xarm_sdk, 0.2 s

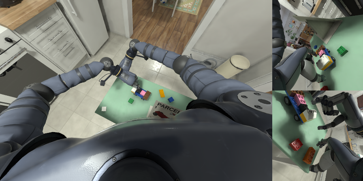R 516 -7 52, 19 32 -93, -86 51 -1, 77, tips 15 1 125, 23 93 126, 6 93 125, -10 40 66, -22 39 60. L 379 -55 92, 7 -36 -93, 73 65 -20, 52, tips 15 -1 124, 15 -93 125, 6 -44 74, -10 -40 66, -21 -39 60. Base. Head -13 67. Camera 107 -12 654, 38 -8 -92, -22 -98 0
right.set_servo_cartesian([516.2, -7.4, 51.8, -179.7, 21.7, -120.3])
right.set_gripper_position(684)
right.move_thumb(15.3, 0.9, 124.6)
right.move_index(23.3, 93.1, 125.9)
right.move_middle(6.0, 93.3, 125.0)
right.move_ring(-9.8, 40.3, 65.8)
right.move_little(-21.6, 39.4, 59.6)
left.set_servo_cartesian([378.8, -54.6, 92.4, -168.0, 17.8, 135.3])
left.set_gripper_position(462)
left.move_thumb(15.3, -0.8, 124.1)
left.move_index(15.1, -92.5, 125.2)
left.move_middle(6.3, -43.5, 74.0)
left.move_ring(-10.0, -40.5, 65.9)
left.move_little(-21.3, -39.0, 59.7)
base.move(0.0, 0.0, 0.0)
head.move(-12.5, 67.3)

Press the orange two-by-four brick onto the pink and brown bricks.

right.set_servo_cartesian([517.1, -8.4, 34.7, -179.9, 22.1, -120.4])
right.move_thumb(15.4, 0.7, 124.6)
right.move_index(23.3, 93.3, 125.9)
right.move_ring(-9.8, 40.4, 65.9)
right.move_little(-21.5, 39.4, 59.7)
left.set_servo_cartesian([378.5, -56.5, 79.2, -168.0, 17.8, 135.3])
left.set_gripper_position(457)
left.move_thumb(15.5, -0.8, 123.7)
left.move_index(15.4, -92.1, 125.2)
left.move_middle(6.3, -43.5, 73.9)
left.move_ring(-10.1, -40.5, 65.4)
left.move_little(-21.0, -39.0, 59.8)
base.move(0.1, 0.0, 0.0)
